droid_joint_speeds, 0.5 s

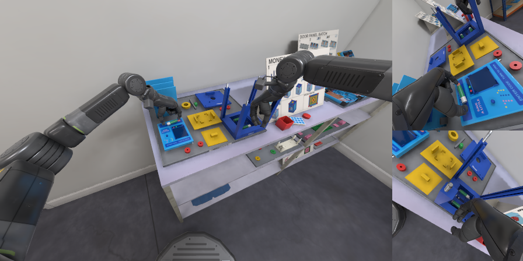R joints 126 43 -120 87 107 -70 15, 541 -259 102, -40 -18 -90, 83 34 -44, 16, tips 15 32 124, 23 62 125, 7 62 125, -10 40 66, -21 39 60. L joints 83 33 -63 79 86 -69 -21, 609 113 60, 0 0 -100, -50 87 0, 39, tips 15 -9 125, 15 -84 126, 6 -44 74, -10 -40 66, -22 -39 60. Torso joints 188. Base. Head 0 38. Camera 158 0 470, 68 0 -73, 0 -100 0

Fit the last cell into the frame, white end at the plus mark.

[0.00, 0.00, 0.00, 0.00, 0.00, 0.00, 0.00, 0.84, 0.000, 0.000, 0.000, 0.000, 0.000, 0.000, 0.000, 0.000, 0.000, 0.000, 0.000, 0.000, 0.000, 0.000, 0.000, -0.02, 0.00, 0.00, 0.00, -0.01, 0.02, -0.01, 0.64, 0.000, -0.009, 0.000, 0.000, 0.010, 0.000, 0.000, 0.000, 0.000, 0.000, 0.000, 0.000, 0.000, 0.000, 0.000, 0.000, 0.000, 0.000, 0.000, 0.00, 0.00]
